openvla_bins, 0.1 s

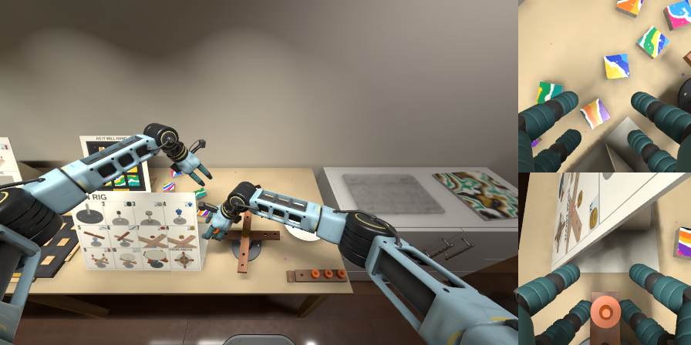R -169 201 610, -56 60 57, 0 -69 73, 39, tips 19 -28 131, 19 28 131, -19 19 134, -19 -18 133. L -220 15 664, 24 52 82, 70 49 -52, 42, tips 19 29 131, 19 -29 131, -19 -28 131, -19 28 131. Base. Head 0 43. Camera 698, 0 -73 -68

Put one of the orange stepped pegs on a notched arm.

128 128 128 128 128 128 90 128 128 128 128 128 128 128 128 128 128 128 128 128 128 128 128 128 128 96 128 128 128 128 128 128 128 128 128 128 128 128 128 128 128 128 128
